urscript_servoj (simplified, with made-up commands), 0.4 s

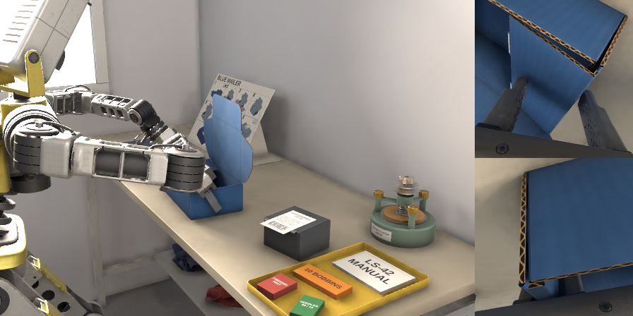R joints 81 28 -95 106 -130 78 -97, 495 -65 29, 50 1 -87, -2 100 0, 9. L joints 75 59 -81 120 61 -57 76, 481 152 82, 52 -34 -78, -4 91 -42, 56. Torso joints 338. Base. Camera -1 -1356 612, 38 87 -31, 92 -40 0
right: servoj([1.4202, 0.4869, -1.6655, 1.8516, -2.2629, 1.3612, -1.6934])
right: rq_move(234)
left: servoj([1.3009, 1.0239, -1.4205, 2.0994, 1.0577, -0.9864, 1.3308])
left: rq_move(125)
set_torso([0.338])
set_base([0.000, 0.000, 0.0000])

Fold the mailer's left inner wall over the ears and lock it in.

right: servoj([1.4157, 0.4875, -1.6697, 1.8554, -2.2726, 1.3533, -1.6925])
right: rq_move(255)
left: servoj([1.4036, 0.8100, -1.5260, 2.0600, 0.9315, -1.3701, 1.3652])
left: rq_move(142)
set_torso([0.337])
set_base([0.000, 0.000, -0.0001])
